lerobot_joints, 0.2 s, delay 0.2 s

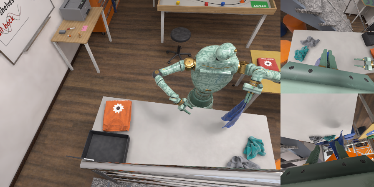R joints 80 70 -77 114 131 -55 -29, 470 -196 259, 23 75 -62, -96 29 -1, 50. L joints 131 40 -76 98 125 -109 82, 512 154 578, 68 -19 -71, -27 -96 1, 4. Torso joints 342. Base. Camera 1248 -392 1766, -51 -16 -85, -16 98 -9
{"right_j1.pos": 80.1, "right_j2.pos": 70.4, "right_j3.pos": -76.6, "right_j4.pos": 113.8, "right_j5.pos": 131.0, "right_j6.pos": -55.0, "right_j7.pos": -28.9, "right_grip.pos": 46, "left_j1.pos": 131.2, "left_j2.pos": 39.6, "left_j3.pos": -76.2, "left_j4.pos": 98.4, "left_j5.pos": 125.0, "left_j6.pos": -108.7, "left_j7.pos": 81.8, "left_grip.pos": 3, "t1.pos": 341.6, "forward.pos": 0.0, "left.pos": 0.0, "turn_left.pos": 0.0}

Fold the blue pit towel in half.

{"right_j1.pos": 80.1, "right_j2.pos": 70.4, "right_j3.pos": -76.6, "right_j4.pos": 113.8, "right_j5.pos": 131.0, "right_j6.pos": -55.0, "right_j7.pos": -28.9, "right_grip.pos": 46, "left_j1.pos": 131.2, "left_j2.pos": 39.6, "left_j3.pos": -76.2, "left_j4.pos": 98.3, "left_j5.pos": 125.1, "left_j6.pos": -108.7, "left_j7.pos": 81.8, "left_grip.pos": 5, "t1.pos": 341.6, "forward.pos": 0.0, "left.pos": 0.2, "turn_left.pos": 0.0}
